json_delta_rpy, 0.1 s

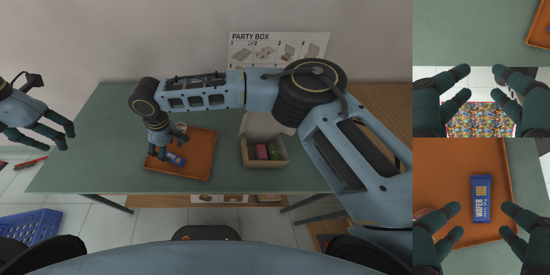R 386 128 75, 0 -1 -100, -89 46 0, 49, tips 19 -33 131, 19 32 131, -19 32 131, -19 -32 131. L 331 368 211, 0 0 -100, 0 -100 0, 26, tips 19 21 131, 19 -21 131, -19 -21 131, -19 21 131. Base. Head 0 54. Camera 126 3 511, 58 0 -81, 0 -100 0

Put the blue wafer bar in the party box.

{"right": {"position": {"x": -0.1, "y": 0.2, "z": -8.2}}}
